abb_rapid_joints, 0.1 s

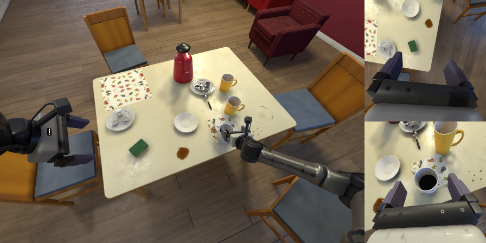R joints 2 58 -36 114 -9 -54 -101, 465 -390 897, 80 -19 -57, -24 -97 -1, 94. L joints 61 46 -43 118 -88 88 -27, 473 161 1202, 11 -54 -83, -99 -1 -12, 94. Torso joints 439. Base. Head -21 59. Camera 224 -24 1573, 49 -19 -85, -36 -93 0
T_ROB_R: MoveAbsJ [2.2,58.3,-36.0,114.4,-8.8,-53.7,-100.6], vmax, fine, tool0;
T_ROB_R: g_MoveTo 94.0;
T_ROB_L: MoveAbsJ [61.1,45.9,-43.4,117.8,-88.2,88.1,-27.2], vmax, fine, tool0;
T_ROB_L: g_MoveTo 94.0;
Set_torso [438.8];
Set_base [0.0,0.0,0.0];
Set_head [-20.9,58.6];

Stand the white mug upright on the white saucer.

T_ROB_R: MoveAbsJ [1.8,56.1,-36.3,111.8,-13.2,-52.1,-99.6], vmax, fine, tool0;
